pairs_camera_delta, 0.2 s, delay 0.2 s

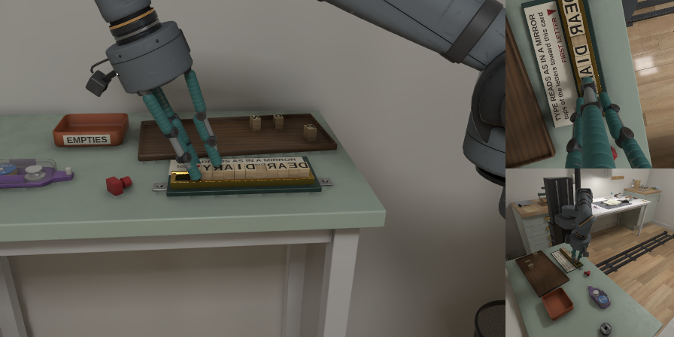R -77 -9 711, 35 83 44, 56 19 -81, 29. Camera 342, 2 -90 -43

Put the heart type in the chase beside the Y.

position x=+0 y=+0 z=+0 rotation rx=+0.0 ry=-0.5 rz=-0.2 grip=+12
